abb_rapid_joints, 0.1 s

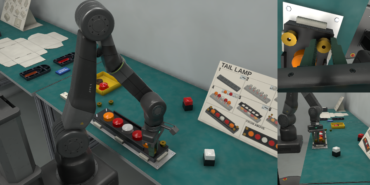R joints 25 25 120 0 35 49, 308 -186 56, 0 0 -100, -96 -29 0, 25. Torso joints 410. Base. Camera -335 -735 902, 60 58 -55, 69 -73 -2
MoveAbsJ [24.5,24.7,120.0,-0.3,35.3,48.6], vmax, fine, tool0;
g_MoveTo 24.7;
Set_torso [410.5];
Set_base [0.0,0.0,0.0];

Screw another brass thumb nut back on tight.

MoveAbsJ [24.6,24.5,119.9,0.1,35.3,76.2], vmax, fine, tool0;
g_MoveTo 0.2;
Set_base [0.0,0.1,0.0];
